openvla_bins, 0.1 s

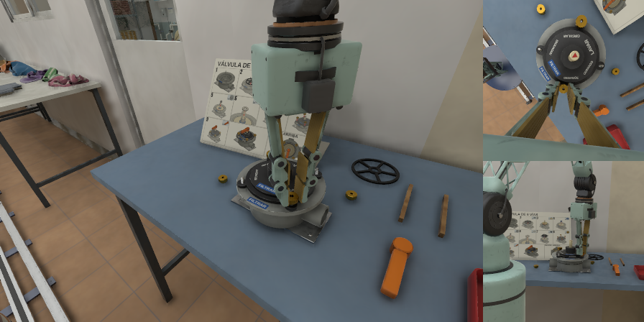R 92 52 427, 6 84 54, 97 -17 16, 22. Base. Camera 406, -6 -84 -54

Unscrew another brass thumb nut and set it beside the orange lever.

128 128 128 125 102 110 18 128 128 128
